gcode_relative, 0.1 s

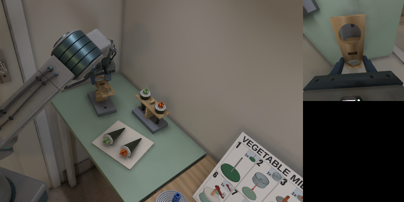R 679 -68 128, 27 20 -94, -69 72 -5, 57. Base. Camera -149 -454 820, 75 12 -66, 27 -95 13

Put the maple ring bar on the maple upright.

G91 G1 X-0.5 Y-0.6 Z-0.9 A1.7 B-1.3 C0.0 S48.1
